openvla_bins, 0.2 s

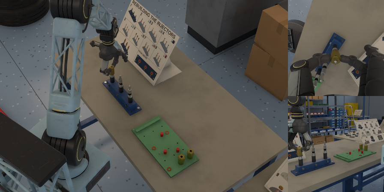R -165 -137 1880, 2 65 76, 45 -68 58, 22, tips 0 -25 158, 30 95 177, 0 20 160, -30 94 176. Camera 1434, 0 -67 -74

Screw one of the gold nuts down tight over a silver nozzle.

128 130 131 128 128 128 12 128 128 128 128 128 128 128 128 128 128 128 128
